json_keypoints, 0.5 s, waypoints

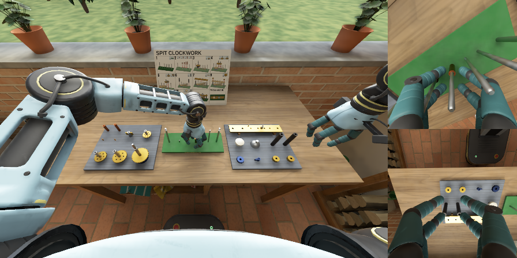R 359 -408 207, 0 0 -100, 0 100 0, 29, tips 19 -22 131, 19 22 131, -19 22 131, -19 -22 131. L 451 -2 43, 0 0 -100, -54 -84 0, 22, tips 19 19 131, 19 -19 131, -19 -19 131, -19 19 131. Base. Head 0 52. Camera 128 -2 552, 61 0 -79, 0 -100 0
{"right": {"points": [358.9, -408.2, 326.7, 358.6, -432.4, 206.7, 358.6, -383.8, 206.7], "thumb": [18.6, -22.4, 131.2], "index": [18.6, 22.4, 131.3], "middle": [-18.6, 22.4, 131.3], "ring": [-18.6, -22.4, 131.3]}, "left": {"points": [451.2, -2.2, 162.6, 439.9, -20.0, 42.6, 462.4, 15.4, 42.6], "thumb": [18.6, 19.0, 131.5], "index": [18.6, -19.2, 131.4], "middle": [-18.6, -19.1, 131.0], "ring": [-18.6, 18.5, 131.3]}, "base": [0.0, 0.0, 0.000], "head": [0.001, 0.907]}

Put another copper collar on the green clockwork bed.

{"right": {"points": [358.9, -408.2, 326.6, 358.7, -432.8, 206.7, 358.7, -383.7, 206.6], "thumb": [18.6, -22.6, 131.3], "index": [18.6, 22.6, 131.4], "middle": [-18.6, 22.6, 131.4], "ring": [-18.6, -22.6, 131.4]}, "left": {"points": [452.7, 10.1, 250.9, 442.0, -8.1, 130.9, 463.5, 28.0, 130.9], "thumb": [18.6, 19.6, 131.6], "index": [18.6, -18.8, 131.3], "middle": [-18.6, -19.3, 131.0], "ring": [-18.6, 18.9, 131.4]}, "base": [-0.1, 0.2, 0.000]}
